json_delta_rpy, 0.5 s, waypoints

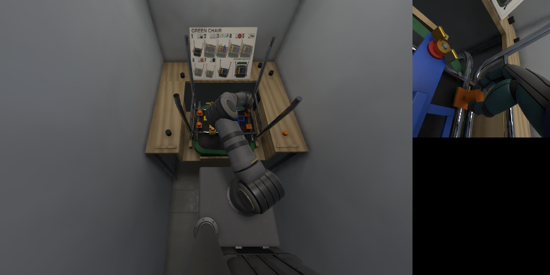R 586 -121 116, -15 -23 -96, 89 -46 -3, 19, tips 13 21 104, 20 53 105, 6 54 106. Base. Head 0 62. Camera 4 158 834, 47 0 -88, 0 -100 0

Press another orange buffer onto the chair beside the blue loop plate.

{"arm": {"position": {"x": 0.9, "y": -1.2, "z": -5.7}, "rotation": {"roll": 0.2, "pitch": -0.1, "yaw": 0.8}, "grip": 0.06, "thumb": {"thumb_x": 1.0, "thumb_y": 14.1, "thumb_z": -3.9}, "index": {"index_x": -1.2, "index_y": -6.2, "index_z": -2.0}, "middle": {"middle_x": -0.4, "middle_y": -8.0, "middle_z": -3.0}}, "base": {"forward": -0.9, "left": -0.1, "turn_left": 0.0}}
